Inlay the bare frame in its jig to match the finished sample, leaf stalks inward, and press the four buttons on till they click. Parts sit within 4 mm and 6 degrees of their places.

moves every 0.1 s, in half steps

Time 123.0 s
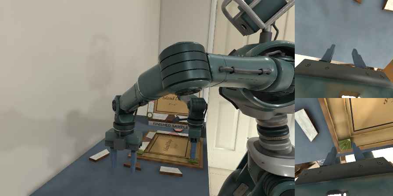C511 R549600449500600500526500597048e549540524 L483594401500600500596500474054e516507341

R444470458500494500500
R429484447500492500500
R424496443500492500500
R429508447499494502500
R437520453499496502500
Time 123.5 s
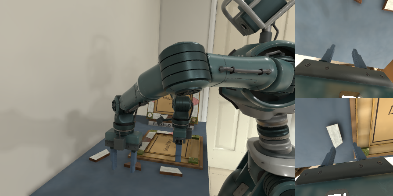C511 R530598435501600500520500598054e542537509 L483594401500600500596500474054e516507341

R456528466499496502500
R476534481
R490526493
R496512498
hold
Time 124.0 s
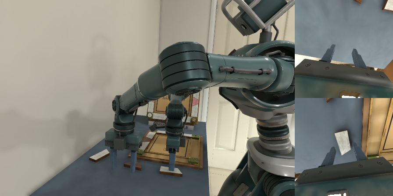C511 R525604431500600500519500598054e542539503 L483594401500600500596500474054e516507341

hold
hold
R501512503
R501524503
R499526502
R500518500
